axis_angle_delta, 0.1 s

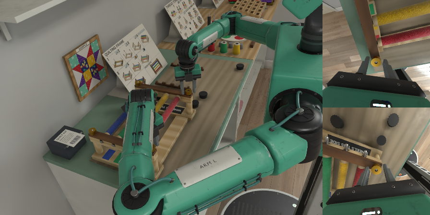R 483 -175 977, 0 -1 -100, -90 -44 0, 42. L 511 194 978, 0 0 -100, -46 -89 0, 41. Base. Camera 159 780 1677, 35 -71 -61, -92 -37 -10

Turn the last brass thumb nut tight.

right position: 0.0 0.0 0.0; rotation: 0.00 0.00 1.00 29.1; gripper: 4.2
left position: -0.1 0.0 0.0; rotation: 0.00 0.01 1.00 29.4
base: 0.0 0.0 0.0
